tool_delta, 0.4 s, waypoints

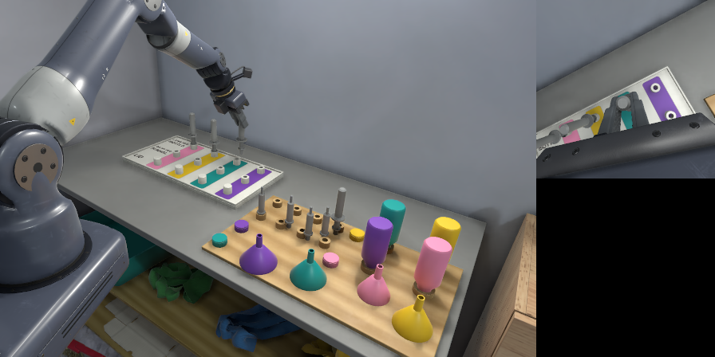R -66 397 1100, 36 86 35, 70 0 -72, 17. Base. Camera 1326, 2 47 88, 100 -4 0

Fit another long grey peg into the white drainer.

R495474512504500495483 B500500500
